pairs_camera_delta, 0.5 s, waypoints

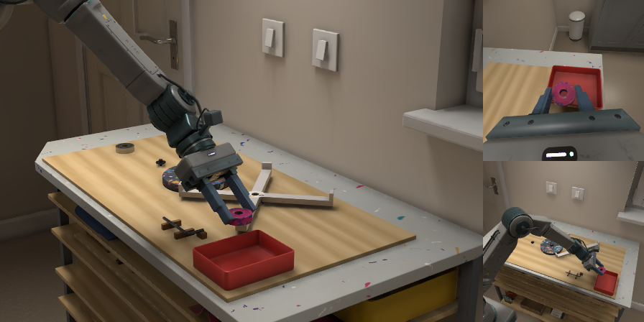R -7 87 1298, 53 80 -26, -70 25 -67, 45. Camera 599, -1 -95 -33

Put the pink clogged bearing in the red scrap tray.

position x=+10 y=+32 z=-33 rotation rx=+0.2 ry=+3.2 rz=+1.2 grip=-10
